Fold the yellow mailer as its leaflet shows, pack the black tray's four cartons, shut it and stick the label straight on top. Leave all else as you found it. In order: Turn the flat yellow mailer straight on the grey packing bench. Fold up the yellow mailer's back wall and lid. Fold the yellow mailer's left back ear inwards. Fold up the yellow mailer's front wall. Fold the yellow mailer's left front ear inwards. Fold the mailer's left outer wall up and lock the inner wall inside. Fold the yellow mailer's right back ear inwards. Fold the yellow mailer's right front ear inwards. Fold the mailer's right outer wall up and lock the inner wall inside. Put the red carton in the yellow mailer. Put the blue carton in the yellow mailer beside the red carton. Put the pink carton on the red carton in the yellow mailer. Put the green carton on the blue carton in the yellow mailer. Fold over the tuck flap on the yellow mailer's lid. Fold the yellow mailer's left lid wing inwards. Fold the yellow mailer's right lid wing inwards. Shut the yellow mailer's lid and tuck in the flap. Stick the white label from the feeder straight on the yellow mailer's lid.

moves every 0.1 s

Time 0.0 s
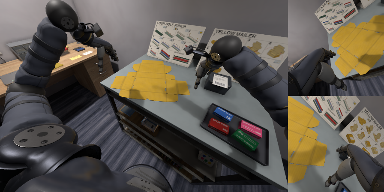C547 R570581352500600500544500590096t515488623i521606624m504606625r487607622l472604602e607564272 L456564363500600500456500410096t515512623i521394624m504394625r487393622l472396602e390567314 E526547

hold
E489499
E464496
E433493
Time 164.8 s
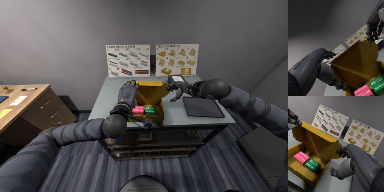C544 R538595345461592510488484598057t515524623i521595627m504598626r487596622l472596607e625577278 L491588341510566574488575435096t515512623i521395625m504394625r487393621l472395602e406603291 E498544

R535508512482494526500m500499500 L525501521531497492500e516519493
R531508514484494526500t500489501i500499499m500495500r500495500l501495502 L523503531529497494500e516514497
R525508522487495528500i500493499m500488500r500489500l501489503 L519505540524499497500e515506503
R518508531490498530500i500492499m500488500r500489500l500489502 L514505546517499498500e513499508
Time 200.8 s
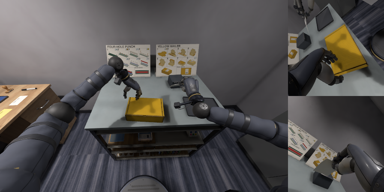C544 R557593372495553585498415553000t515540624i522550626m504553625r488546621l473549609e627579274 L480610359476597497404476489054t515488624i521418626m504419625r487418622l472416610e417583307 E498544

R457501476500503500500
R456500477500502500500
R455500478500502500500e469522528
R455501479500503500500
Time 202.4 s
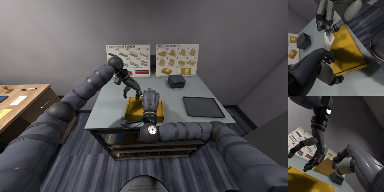C544 R505594347505553585504415553000t515540624i522550626m504552625r488546620l473549609e581605300 L480610359476597497404476489054t515488624i521418626m504419625r487418622l472416610e417583307 E498544

R501513507500508503500e487520488
R501517506500507503500e488523484
R500517503e495520483
R500515499e499514486
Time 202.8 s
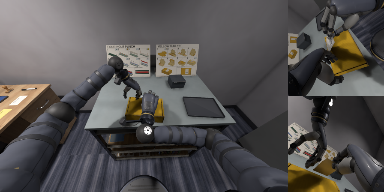C544 R505600349510554584511416553000t515540624i522550626m504552625r488546620l473549609e577614294 L480610359476597497404476489054t515488624i521418626m504419625r487418622l472416610e417583307 E498544

R501513496
R500514492
R499516488
R499518487
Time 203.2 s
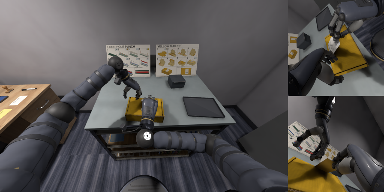C544 R505606346510553584511416552000t515540624i522550626m504552625r488546621l473549609e577617289 L480610359476597497404476489054t515488624i521418626m504419625r487418622l472416610e417583307 E498544

R499520488
R500519490
R500517492e501504494
R500511496e500501498
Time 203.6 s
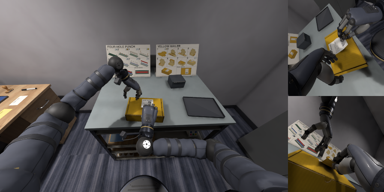C544 R505614341510553584511415552000t515540624i522550626m504552625r488547621l473549609e578620286 L480610359476597497404476489054t515488624i521418626m504419625r487418622l472416610e417583307 E498544

hold
hold
hold
L508500500
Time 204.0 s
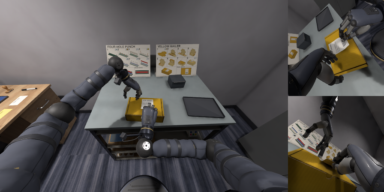C544 R505615341510553584511415552000t515540624i522550626m504552625r488548621l473549609e578620285 L480610359476597497404476489054t515488624i521418626m504419625r487418622l472416610e417583307 E498544

L519501499
L532505498
L539509498
L533513498
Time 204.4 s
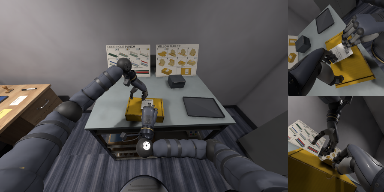C544 R505615341510553584511415552000t515540624i522550626m504552625r488548621l473549609e578620285 L492612358476597497404476489054t515488624i521418626m504419625r487418622l472416610e425583310 E498544

L521515499
L509515499
Rt503511496r501497499 L502512500
Rm500496498r500499500 L500507500
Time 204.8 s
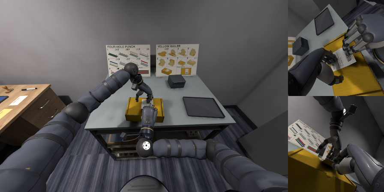C544 R505616341510553584511416552000t515540624i522550626m504552625r488547621l473549609e578620285 L498617358477597497403476489053t515488624i521420625m504419625r487418622l472416610e429586310 E498544

hold
hold
L498504500
Rt502509497i499493498m500497499 Li501497500
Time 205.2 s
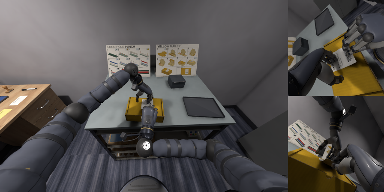C544 R505616341510553584511415552000t516540624i522550626m504552625r488547621l473549609e578620286 L498617358477597498403477489053t515488624i521421625m504419625r487418622l472416610e429586310 E498544

Rt501503499i500498499m500499499 Lm500499500
Rt500499500i500501500m500501500r500501500l500501500 Li500496500
Rt500498500i500505501m500503500r500503500l500503500 Li500496500
Rt500498500i500506501m500504500r500504500l500504500
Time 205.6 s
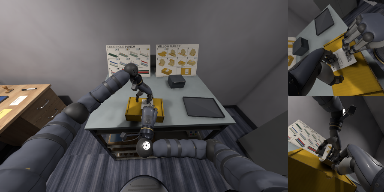C544 R505616341510553584511416552000t515537624i521549625m504553625r488548621l473550609e578620286 L498617358477597498403477489053t515488624i521420625m504419625r487418622l472416610e429586310 E498544

Rt500497500i500507501m500505500r500505500l500505500 Li500495500
Rt500492500i500513500m500508500r500510500l499512500
Rt500491499i500508499
Rt500492499i500509499r500510501l500508500 Li500495501
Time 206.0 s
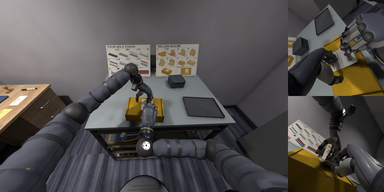C544 R505616341510553584511415552014t515530624i521558626m504561625r488557621l472561609e578620286 L498617358477597498403477489053t515488624i521420625m504419625r487418622l472416610e429586310 E498544

Rt500495500i500504500l500504500
Lm499499501
Rl500501500 Li500494501
Rt501501500 Li500494500
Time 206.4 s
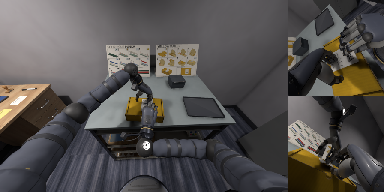C544 R505616341510553584511415552022t515525624i521562626m504563625r488563622l472565609e578620286 L498617358477597498403477489053t515488624i521420626m504419625r487418622l472416610e429586310 E498544

Rt501502500
Li500493500m500499500
R499500499t501503500
R499500492e497507491
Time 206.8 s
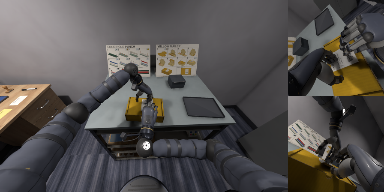C544 R505616341510553584511415552020t515527624i521562626m504563625r488563622l472565609e578620286 L498617358477597498403477489054t515488624i521419625m504419625r487418622l472416610e429586310 E498544

R499500484e496514482
R499499477t500502500e495519473
R498496473e494517475 L498503501i499495500
R499489483t499502500e494508488 L498498501
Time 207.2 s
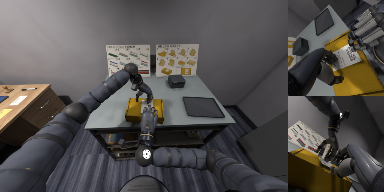C544 R504615332510553584511416552017t516530624i521562626m504563625r488563622l472565609e576627277 L498617358477597498403477489055t515488624i521417626m504418625r487418622l472416610e429586310 E498544

R500484496499500500500e495504495 L497493500500499501500
R500487505496495500500e502502494 L489492496501497496500i500500499
R500493508492489500500e512497498 L477495490502495491500i500504500m500501500
R499496512487483499500e524488508 L460500481504491484500i500505500
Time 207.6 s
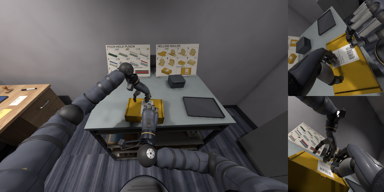C544 R504610332503559581506419559016t515531624i521562626m504563625r488563622l472565609e577628274 L493615355483598498403483485056t515488624i521415625m504418626r487418622l472416610e421588307 E498544

R499497517482479499500e531479516 L449504476505489478500
R499498522480478499500e533473520 L449506476504489478500
R500498524478479500500e530469523 L458506480503491482500
R503499529475483500500e521467528 L476509487502495489500
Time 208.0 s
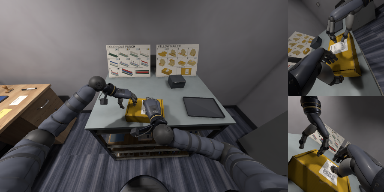C544 R503610340483579558484439578016t515531624i521562626m504563625r488563622l472565609e591617283 L475617346513599505406514470054t515488624i521419625m504419626r487418622l472416610e396600285 E498544

R504501533473488499500e509467531 L491512495501498496500
R502503536471495496500e493469536 L498514500
R500505536470499492500 L499513501
R498507531471500489500 L499508500
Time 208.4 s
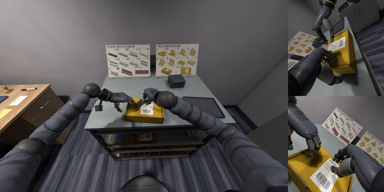C544 R503612354484597519473477594016t515531624i521562626m504563625r488563622l472565609e588603297 L472621345517598506407518469054t515488624i521419625m504419625r487418622l472416610e392603280 E498544

R498509524472500489500
R499510517476500491500e476476524
R499509511482500494500e483480517 Lm501501501
R500506505490500497500
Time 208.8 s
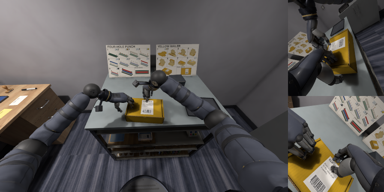C544 R504615360497599484472515595016t515531624i521562626m504563625r488563622l472565609e578593308 L472621345517598507407518469054t515488624i521419625m504418625r487418622l472416610e393603279 E498544

hold
R500500501 Lm500501501
hold
R500501501
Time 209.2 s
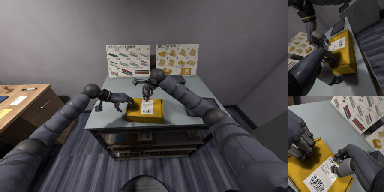C544 R503616361498598481472518594016t515531624i521562626m504563625r488563622l472565609e577593309 L472621345517598507407519468054t515488624i521419625m504418625r487418622l472416610e393603280 E498544

R500506500
R500510499
R500509493 Lm500502501
R499506486
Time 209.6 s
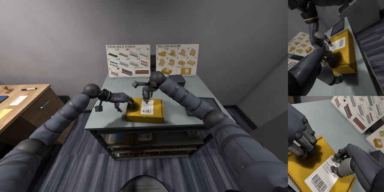C544 R503618359497598482472517595016t515531624i521562626m504562625r488563622l472565609e577595308 L472621345517598507407519469054t515488624i521419625m504418625r487418622l472416610e393603280 E498544

R499505478
R499505473499500499500i500501500m500500501
R499505472
R498505471 Lm501502501
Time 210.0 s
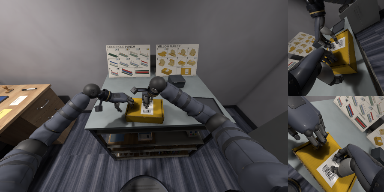C544 R503619348498598482473517595015t515531624i521562625m504561625r488563622l472565609e580597306 L472621345517598507407519469054t515488624i521419625m504418625r487418622l472416610e393603280 E498544

R498505471i500501500m500501501
R498505471
R499504474i500501500m500502501
R499504479 Lm500502501
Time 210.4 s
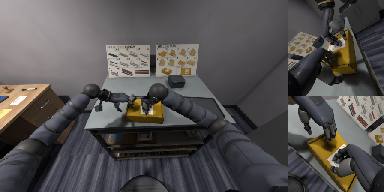C544 R502619338498598482473517595016t515531624i521562625m504561625r488563622l472565609e581600303 L472621345517598507407519468054t515488624i521419625m504418625r487418622l472416610e393603280 E498544

R500504488
R500503495m499502501
Rm499502501
hold
R500502500t500496500i500505500m500507501r500505500l500505500 Lt500503500i500497500m500499501r500497500l500497500
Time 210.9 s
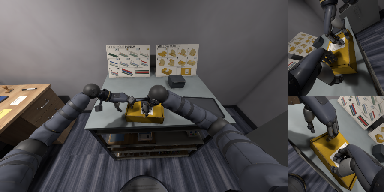C544 R502619335498598482472517595016t515531624i521563625m503562625r488563622l472565609e581601303 L472621345517598507407519469054t515488624i521419625m504418625r487418622l472416610e393603280 E498544

R501495500t500487500i501515500m500516501r500511500l500513500 L499498500m500498501
R501487500t500480500i501527499m500524500r500518500l498520500 L499490500
R505481503501499500500t500483500i500519499m501522499r500514500l500516500 L496479503499499501500m500498500
R512480504502497500500i499508500m501509499r500511500 L489473507499497501500m500499499
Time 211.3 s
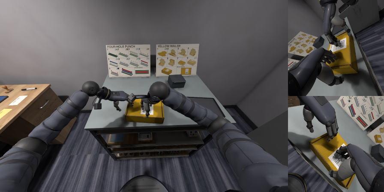C544 R503614335498598482472517594056t515514625i522585625m504584625r488579622l471584609e581599304 L471617345516598506407517468059t515490624i521416625m504416626r487415622l472413610e392601281 E498544

R528481509505493499500m500501500l501503500 L476471512499494502500
R542484515508490499500t500498500i500498501e542485488 L465473517499490503500
R550487517508488499500m500498500 L460475518498487504500
R553489516508487500500m500499500 L460478514497486504500
